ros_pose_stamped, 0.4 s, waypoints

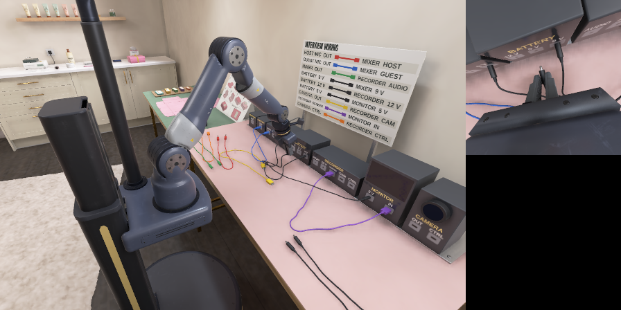R 614 64 886, 39 1 -92, 0 -100 -1, 11. Base. Camera -42 -670 1429, 38 77 -51, 89 -45 -1
pose: {position: {x: 0.6144, y: 0.0643, z: 0.8856}, orientation: {x: -0.980, y: -0.002, z: -0.201, w: 0.003}}
gripper: {position: 0.0106}
base: {forward: 0.0000, left: 0.0000, turn_left: 0.000}

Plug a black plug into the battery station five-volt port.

pose: {position: {x: 0.6246, y: 0.0646, z: 0.8798}, orientation: {x: -0.979, y: -0.001, z: -0.203, w: 0.003}}
gripper: {position: 0.0005}
